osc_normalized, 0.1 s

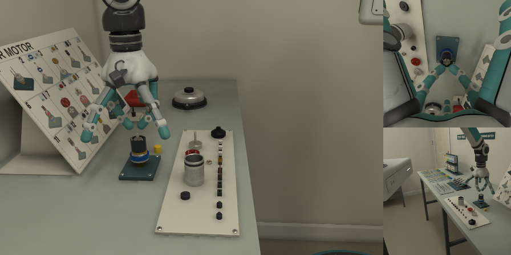R 545 389 963, 0 0 -100, 88 -48 0, 152, tips 0 -123 125, 110 -36 130, 7 9 147, -69 95 129, -11 -3 147. Camera 161 889 1212, 42 -82 -39, -90 -44 -3

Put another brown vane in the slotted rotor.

[-0.016, -0.002, 0.008, -0.001, 0.001, -0.007, -0.92, 0.000, 0.000, 0.000, 0.000, 0.000, 0.000, 0.000, 0.000, 0.000, 0.000, 0.000, 0.000, 0.000, 0.000, 0.000]
